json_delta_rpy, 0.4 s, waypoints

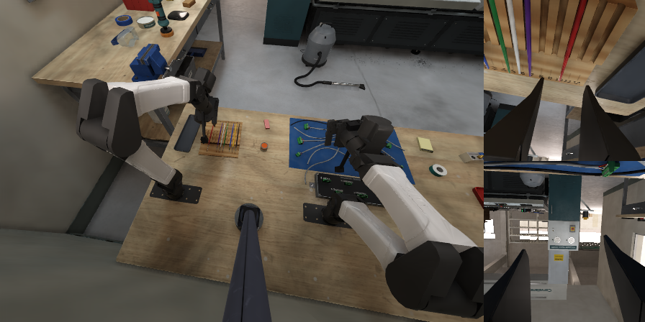R 353 -300 119, 92 4 -38, -13 97 -22, 75. L 365 227 65, 45 2 -89, -5 100 -1, 40. Camera -96 10 625, 47 7 -88, 15 -99 0

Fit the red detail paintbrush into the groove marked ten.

{"left": {"position": {"x": -23.6, "y": -1.2, "z": 28.9}, "rotation": {"roll": 0.1, "pitch": -0.1, "yaw": 0.0}}}
